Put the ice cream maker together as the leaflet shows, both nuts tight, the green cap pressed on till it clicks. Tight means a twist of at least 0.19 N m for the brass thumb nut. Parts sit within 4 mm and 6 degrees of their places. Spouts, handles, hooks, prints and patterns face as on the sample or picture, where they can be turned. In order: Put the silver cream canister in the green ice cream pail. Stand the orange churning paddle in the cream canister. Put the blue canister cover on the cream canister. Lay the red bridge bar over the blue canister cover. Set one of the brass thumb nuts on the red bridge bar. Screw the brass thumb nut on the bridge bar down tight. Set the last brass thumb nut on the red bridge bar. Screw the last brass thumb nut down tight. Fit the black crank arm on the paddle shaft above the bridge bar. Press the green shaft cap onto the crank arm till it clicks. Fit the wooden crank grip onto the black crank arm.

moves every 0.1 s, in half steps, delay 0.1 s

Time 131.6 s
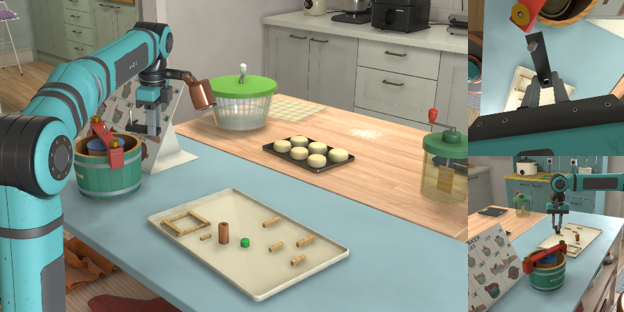C523 R445626587495599509523493597022

R389480573506468504500
R393486571506468504500
R401496565504474504500
R414506556504480504500
R437520540
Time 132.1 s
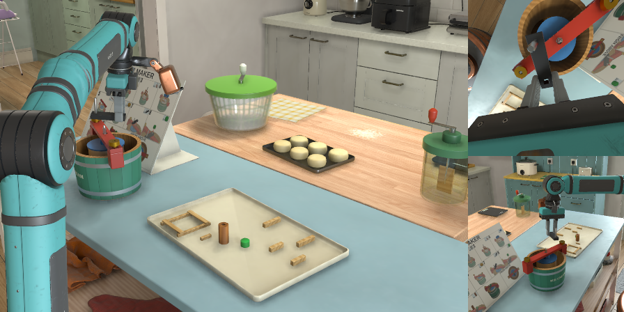C523 R422622603490599510498490599022

R460528525
R481526511
R492520503
R498510498
hold
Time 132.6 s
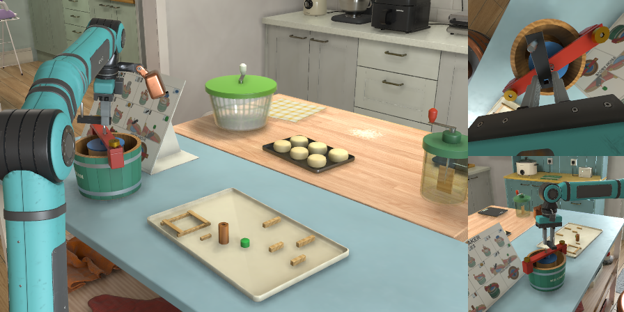C523 R413628609488599511494489599022

hold
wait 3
R502496496
hold
hold
hold
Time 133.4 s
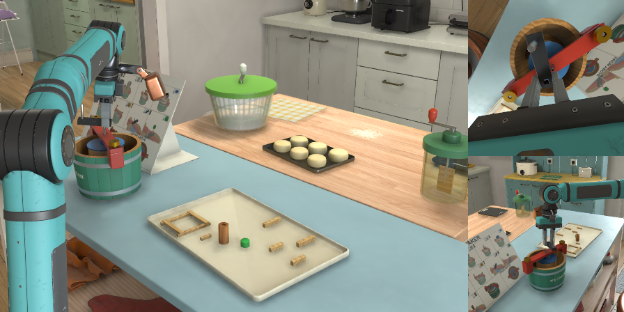C523 R413628609488599511494489599022

R500496496
hold
R500496498500498500500
R493498508
R487500517500496500500
R483506519
R487510515500496502500
R494512506
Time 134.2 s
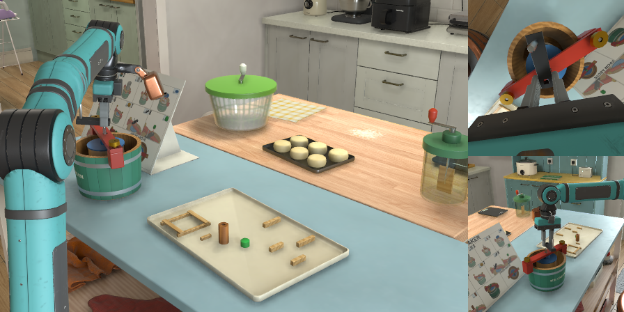C523 R411629612488599510492489599022

R500510500
R500508498
hold
R498502498
R498500500
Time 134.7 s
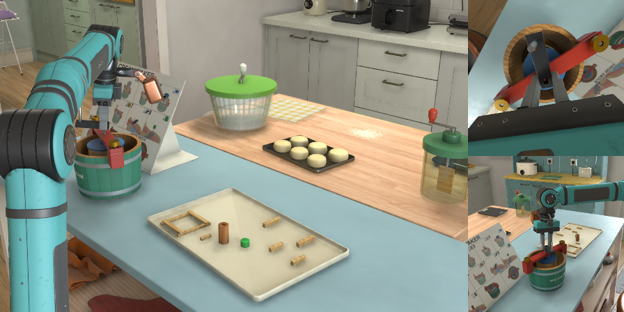C523 R410632613488599510492489599022

hold
R498498500500500498500
R498500498494500494500
R498502498489500487500
R500506498485500483500
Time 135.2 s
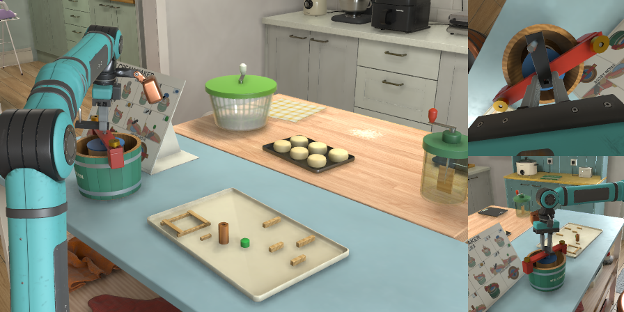C523 R410632613489599509491490599022

R502508498485500483500
R502504496489500487500
hold
hold
hold
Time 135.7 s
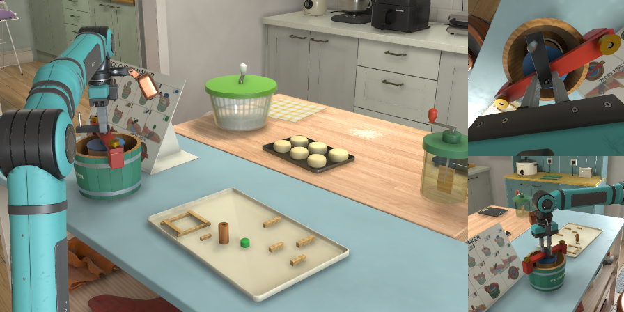C523 R410634613500600500491500600022

hold
R500502498500492500500
R500508498500480500500
R500508496500458500500
R500502496500440500500
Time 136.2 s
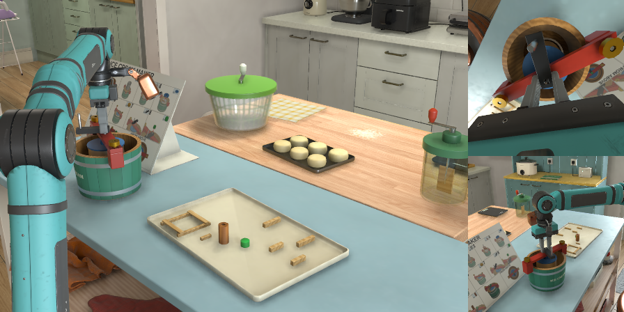C523 R410635613500600500484500599022

R500498496502438500500
R500496496502450502500
R500496496502470502500
hold
hold
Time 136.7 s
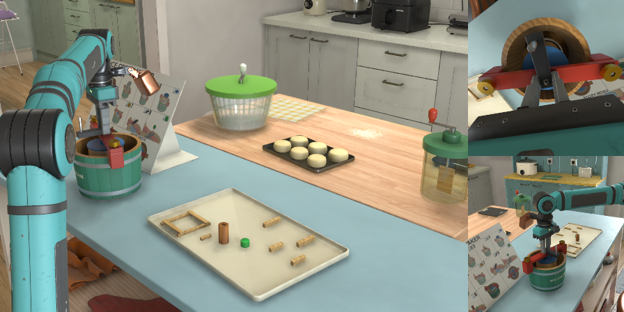C523 R410635613499600500450499586022

hold
R500498498500500500513
hold
hold
hold
R500496496
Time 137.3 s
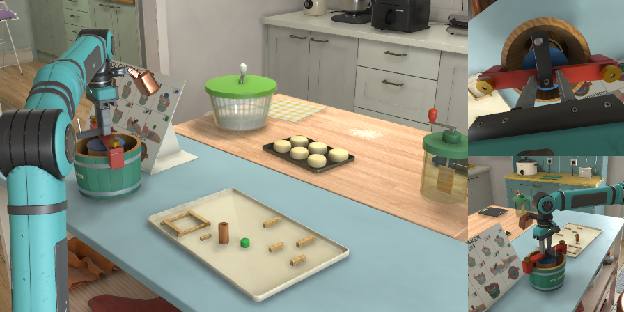C523 R410635613499600500449499586035

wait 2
R500490496
R500480496
R500458498
R502438498
R502424496
R509422489
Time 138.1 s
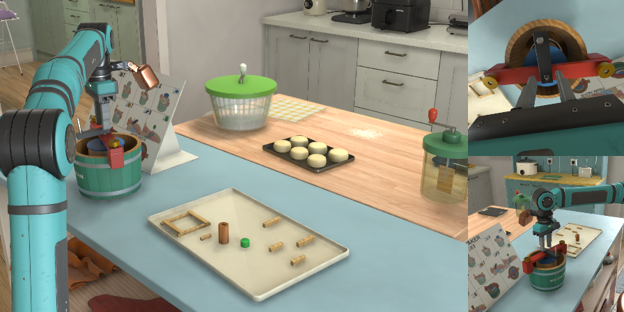C523 R410630613499600500449499586035

R528436470
R554454450
R579476427
R592490414
R599506409500498498500
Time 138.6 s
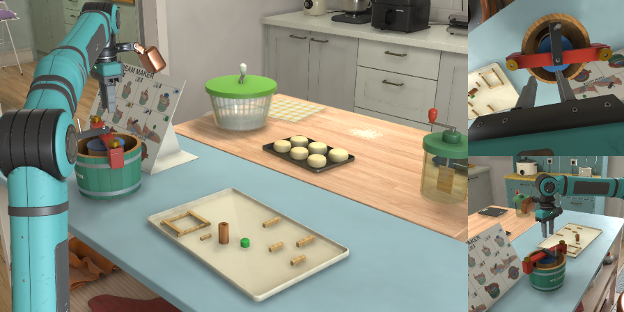C523 R418618606499600500449499586035

R599514407
R599518409
R599522409500498500500
R599524409
R599528409
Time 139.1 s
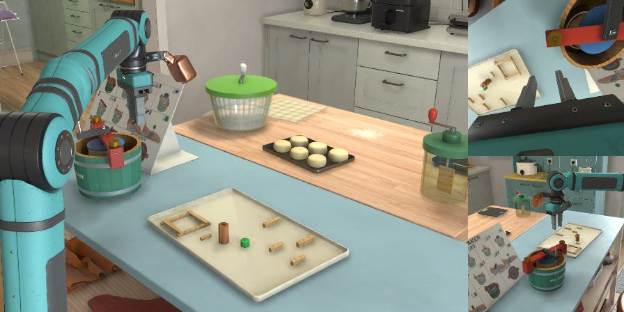C523 R439621587499600501448499585035

R599530409
R598534411498498498500
R596536410
R594540412
R594542412500498498500
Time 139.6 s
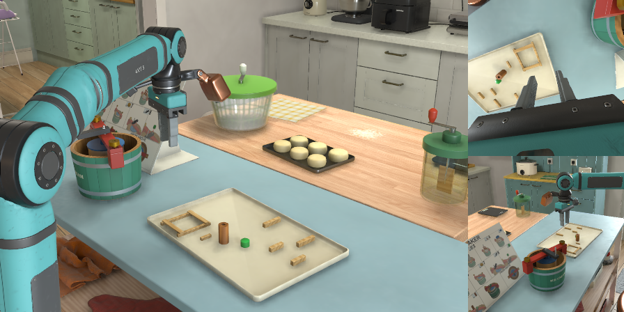C523 R461629568499600500447500585035

R594546414
R592548414
R590552416500498500500
R588558416
R588562420500498498500
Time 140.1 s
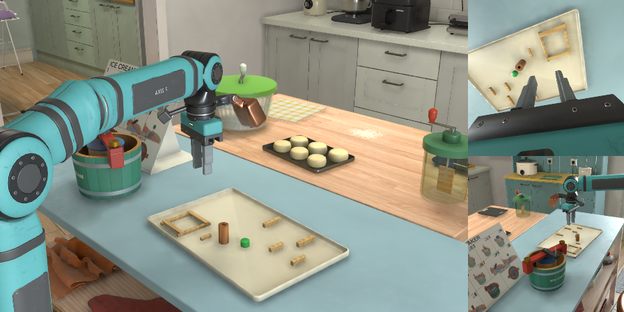C523 R481639550499600500446499584035

R583570424
R577576429
R564582440
R549580453
R532572470
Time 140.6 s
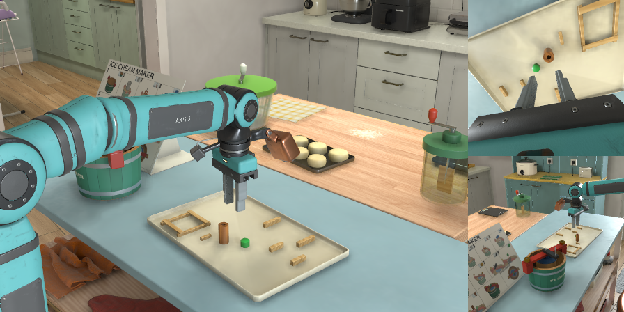C523 R499655534499600500445499584035

R517560483
R507542492500498500500
R500528496
hold
hold
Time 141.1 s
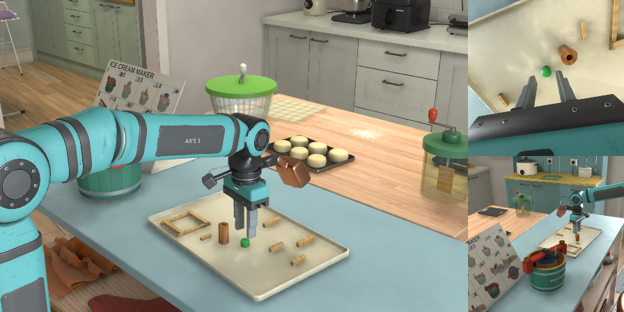C523 R503668530499600500445499583035

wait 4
R498498500
hold
R496500500
hold
R498498500
hold
